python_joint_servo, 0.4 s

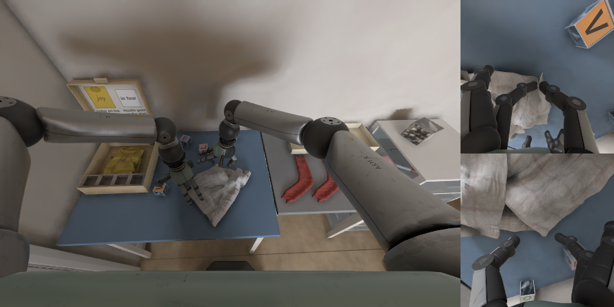R joints 74 3 -93 58 -69 -8 57, 595 44 876, 5 17 -98, 9 98 17, 59, tips 0 -39 145, 23 102 129, 0 38 146, -23 103 129. L joints 89 36 -116 106 -65 -7 14, 470 188 890, -1 0 -100, 80 60 -1, 0, tips 0 12 144, 23 -78 145, 0 -6 145, -23 -89 140. Torso joints 828. Base. Head 0 52. Camera 132 1 1547, 61 0 -79, 0 -100 0
right.servo_j([1.294, 0.061, -1.621, 1.009, -1.197, -0.134, 0.996])
right.gripper.move(0.059)
right.move_thumb(0.000, -0.039, 0.145)
right.move_index(0.023, 0.102, 0.129)
right.move_middle(0.000, 0.038, 0.146)
right.move_ring(-0.023, 0.103, 0.129)
left.servo_j([1.562, 0.633, -2.027, 1.845, -1.130, -0.125, 0.253])
left.gripper.move(0.000)
left.move_thumb(0.000, 0.012, 0.144)
left.move_index(0.023, -0.078, 0.145)
left.move_middle(0.000, -0.006, 0.145)
left.move_ring(-0.023, -0.089, 0.140)
torso.move(0.828)
base.move(0.000, 0.000, 0.000)
head.move(0.000, 0.909)

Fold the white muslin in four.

right.servo_j([1.251, 0.125, -1.562, 1.081, -1.169, -0.174, 1.128])
right.gripper.move(0.060)
right.move_middle(0.000, 0.038, 0.147)
right.move_ring(-0.023, 0.102, 0.129)
left.move_thumb(0.000, 0.003, 0.140)
left.move_index(0.023, -0.077, 0.145)
left.move_middle(0.000, 0.006, 0.138)
head.move(0.000, 0.910)
